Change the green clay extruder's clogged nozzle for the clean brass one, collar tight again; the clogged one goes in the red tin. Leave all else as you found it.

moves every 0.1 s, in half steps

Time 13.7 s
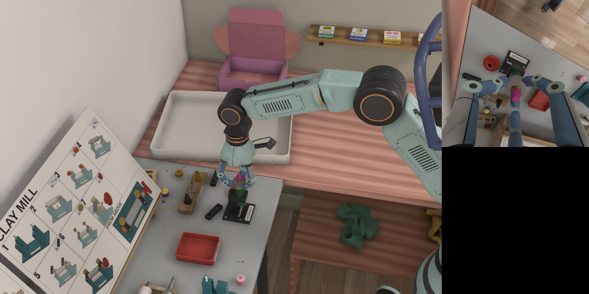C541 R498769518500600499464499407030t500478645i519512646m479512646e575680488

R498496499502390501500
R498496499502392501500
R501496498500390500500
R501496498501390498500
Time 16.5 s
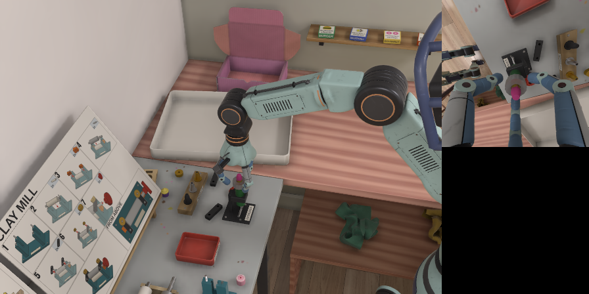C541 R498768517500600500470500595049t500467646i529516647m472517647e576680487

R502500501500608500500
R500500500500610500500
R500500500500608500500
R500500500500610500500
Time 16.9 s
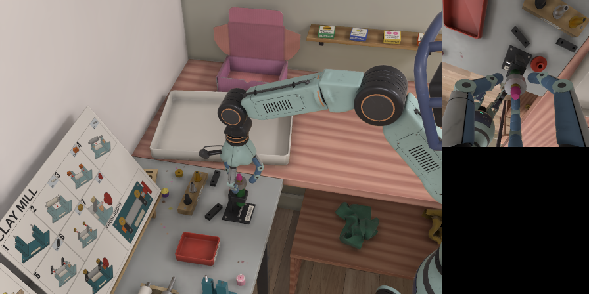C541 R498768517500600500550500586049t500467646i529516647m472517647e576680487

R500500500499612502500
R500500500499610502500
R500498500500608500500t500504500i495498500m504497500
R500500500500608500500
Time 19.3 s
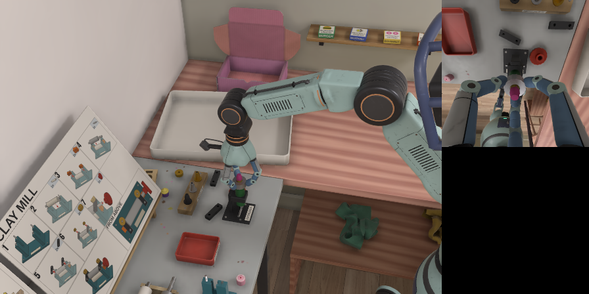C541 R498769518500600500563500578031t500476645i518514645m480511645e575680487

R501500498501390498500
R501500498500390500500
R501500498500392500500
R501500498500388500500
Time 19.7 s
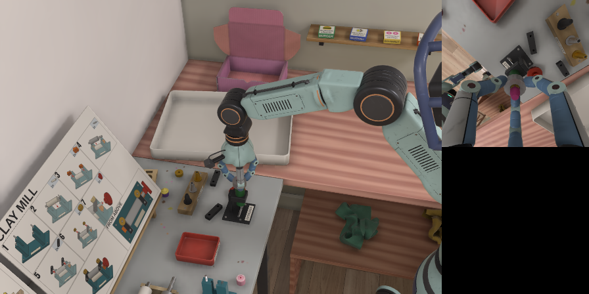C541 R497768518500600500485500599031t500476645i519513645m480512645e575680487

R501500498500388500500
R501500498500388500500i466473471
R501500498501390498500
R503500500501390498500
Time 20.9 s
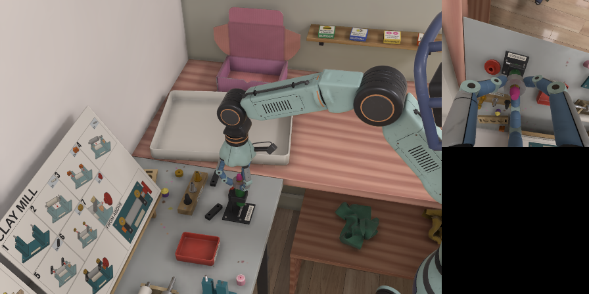C541 R497768517500600500445500416031t500476645i519513645m480511645e575680487

R503500502500390500500
R502500501501390498500
R502500501500392500500
R502500501500392500500
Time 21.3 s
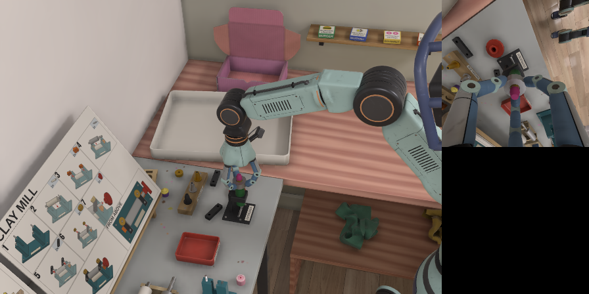C541 R497768517500600500535500406030t500476645i519513645m481511645e575680487

R502500501502390501500
R500500503502408501500t500517493i481485489m520488489
R500500503500448500500t500501500i499500500m500500501
Rt500498500i502501500m498501500
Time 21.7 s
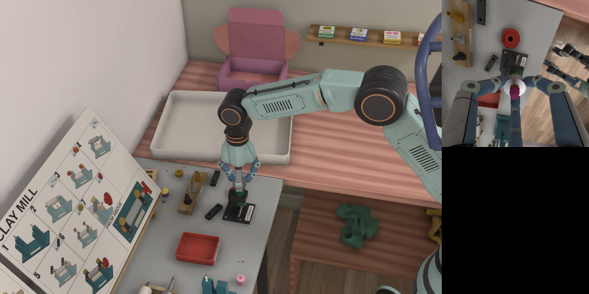C541 R498768517500600500584500446032t500474646i519513646m479512646e576680487

R499500502500504500500t500496500i503502500m497502500
R500502500500536500500t500494500i507503500m495504500
R500500500500576500500t500493500i508502500m494504500
R500500500500602500500t500497500
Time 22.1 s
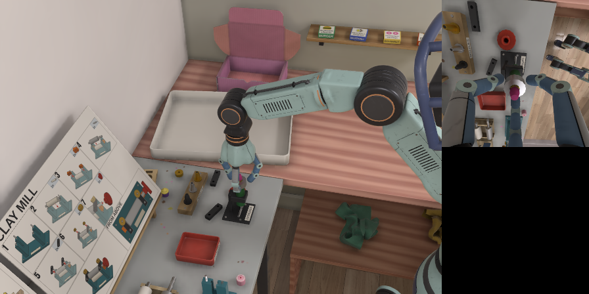C541 R498768518500600500566500425045t500468646i525516646m474515646e575680487

R500500500500610500500i503500500
R500500500500610500500m499500500
R500500500500608500500
R500500500499610502500
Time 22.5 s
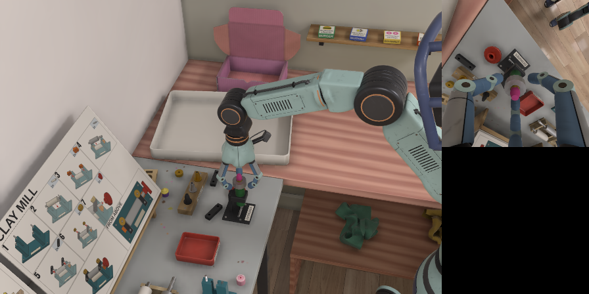C541 R498768518500600500499500400049t500467646i528517646m472517646e575680487

R500500500499610502500
R500500500500610500500
R500500500498608499500
R500500500498608499500t500500501
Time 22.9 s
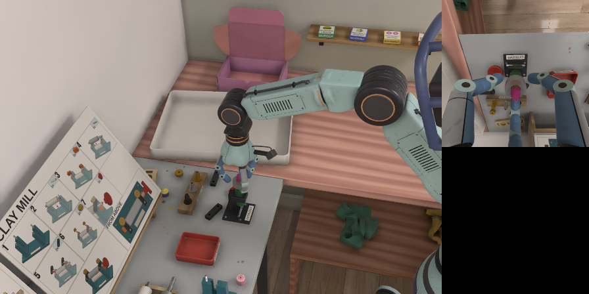C541 R498768517500600500419500442049t500467646i528516646m471516646e575680487

R500500500500610500500
R498500499500610500500
R500500500499610502500
R500500500499610502500
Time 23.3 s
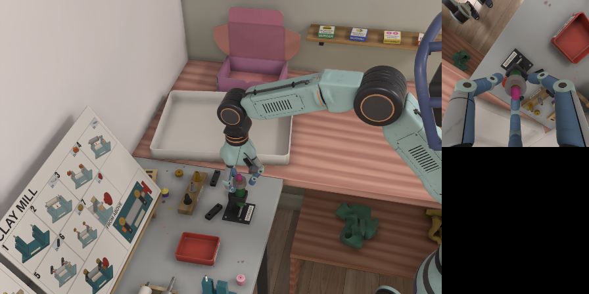C541 R498768517500600500401500511049t500467647i528516646m471516646e575680487

R500500500500610500500
R500500500500608500500
R500500500500610500500
R500500500500608500500
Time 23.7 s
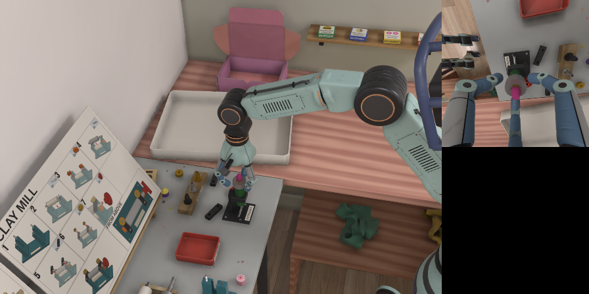C541 R498768517500600500450500587049t500467647i528516646m471516646e575680487

R500500500499610502500
R500500500499610502500
R500500500500610500500
R500500500500610500500
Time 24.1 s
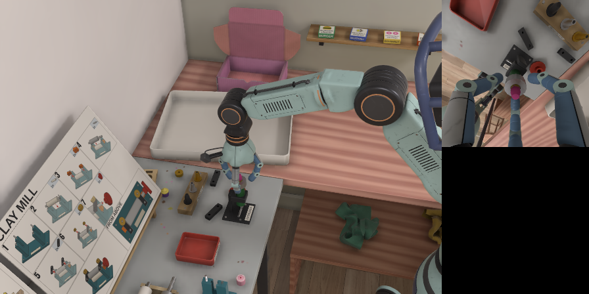C541 R498768517500600500522500598049t500467647i528516646m471516646e575680487

R500500500500610500500
R500500500500610500500
R500500500499608502500
R500500500499610502500t500506500i497498501m504498501
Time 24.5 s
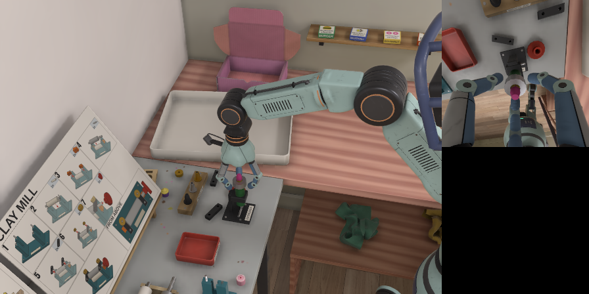C541 R498768517500600500587500549049t500467647i528516646m471516646e576680487

R500500500500610500500
R500500500500586500500t500506499i496498500m504498500
R500500500500538500500t500506500i495497500m505497500
R500500500500510500500t500506500i495497500m505497500
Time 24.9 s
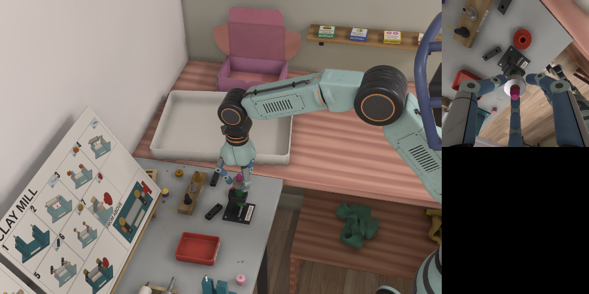C541 R498768517500600500598500482039t500474647i524514647m476514647e576680487

Rt500500499i496497500m505497500
Rt500499499i495497499m501499499
R503500500500474500500t500515494i485491492m516491492
R500500500500430500500t500527488i472484483m529484482
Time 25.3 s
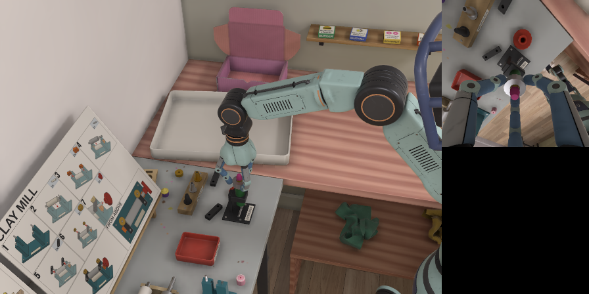C541 R498768517500600500599500489034t500474647i521512647m478512647e576680487

R500498500500400500500t500533483i466481476m535481475
R500498500501392498500t500534480i464479471m537478471
R502498501501392498500i463478470m537477470
R502498501500392500500
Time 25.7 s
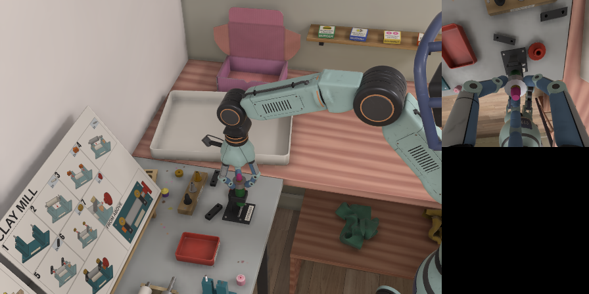C541 R497768517500600500578500563030t500477646i520512646m480512646e575680487

R502498501500388500500
R502498501500390500500
R502496501500390500500
R502496501500390500500
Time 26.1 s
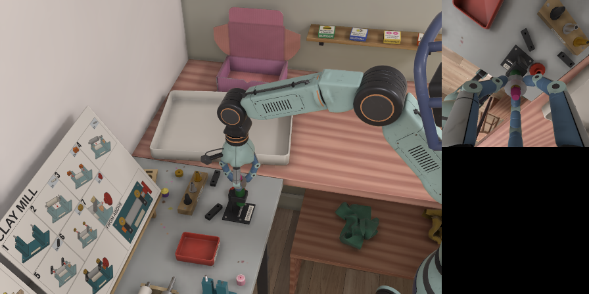C541 R497768517500600500504500600030t500477646i521512646m480512646e575680487

R502496501502392501500
R502494501502392501500
R500494500500390500500
R500494500501392498500
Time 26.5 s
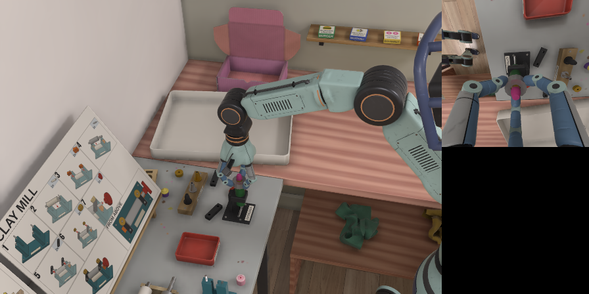C541 R498768517500600499429500570030t500477646i521512646m480512646e575680487

R500492500502390501500
R500492500502388501500
R500492500500390500500
R500492500500390500500
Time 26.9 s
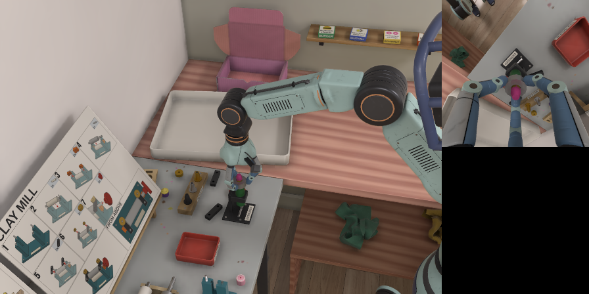C541 R498768518500600500400500495030t500477646i520512646m480512646e575680487

R501492498500390500500
R501492498502390501500
R501492498502392501500
R501492498500390500500
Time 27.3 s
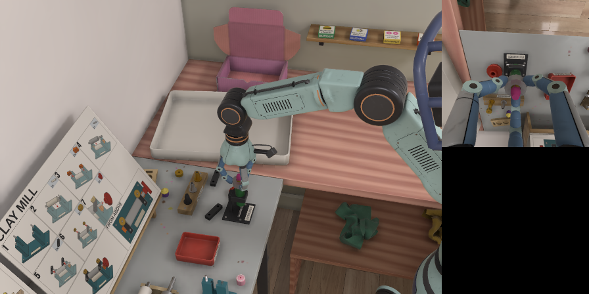C541 R497768518500600500430500429030t500477646i520512646m480512646e576680487

R501492498500390500500
R503492500500392500500
R503492500500392500500
R501492498502390501500
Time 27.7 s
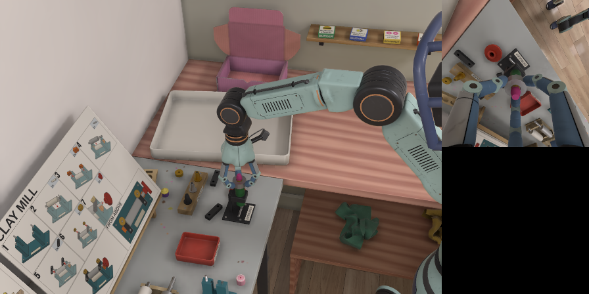C541 R497768518500600500516500401030t500477646i520512646m480512646e575680487

R503494500502390501500
R500500500501390498500
R500502500501416498500
R501502498500458500500m536476470
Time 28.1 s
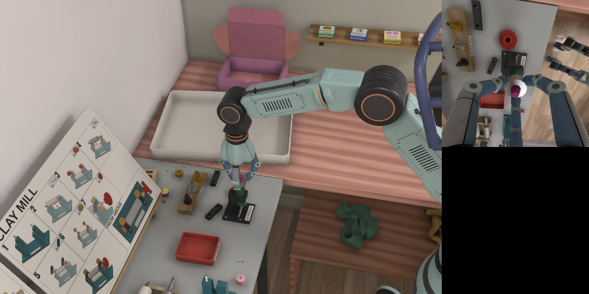C541 R497767518500600500576500435030t500477646i521512646m480512646e576680487

hold
hold
R502486501500504500500
R500470503500508500500
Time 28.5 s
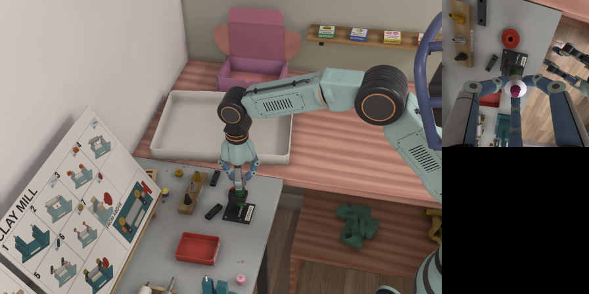C541 R498766517500600500582500443030t500477646i520512646m480512646e576680487

R502458501500510500500
R501452496500512500500
R500452473500516500500
R501458446500520500500
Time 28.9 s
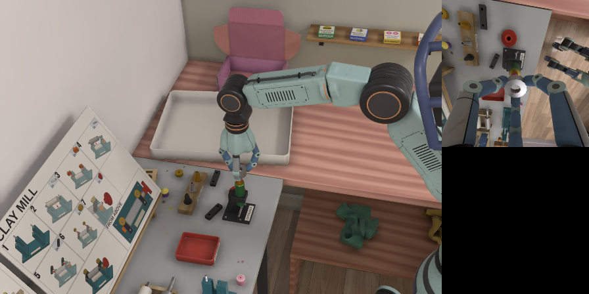C541 R498756515500600500576500435030t500477646i520512646m480512646e578677485

R504476418498522499500
R506498402498520499500
R506526402500520500500
R504552415500522500500
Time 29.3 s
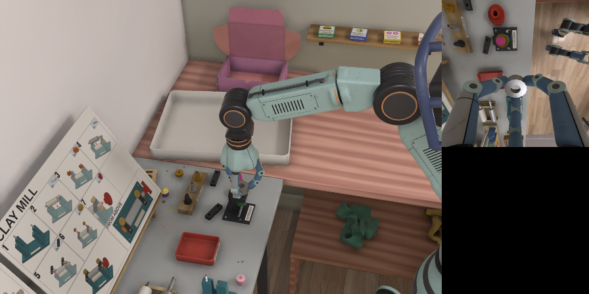C541 R499756496500600501564501424030t500477646i520512646m480512646e582673479

R503578442498522499500
R502596471497518500500
R501606488499516502500
R500606497500514500500
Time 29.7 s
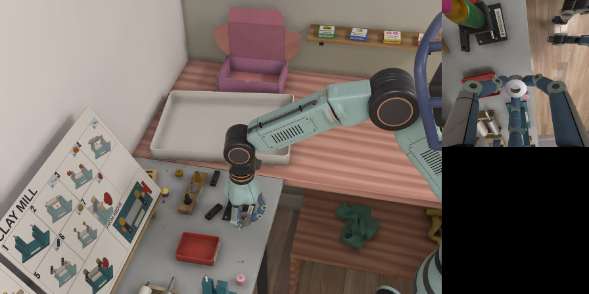C541 R499772487500600500554500416030t500477646i520512646m480512646e577676477

R500594500500510500500
R499578502500506500500
R500558500i463477470m536475470
R500544500499502502500
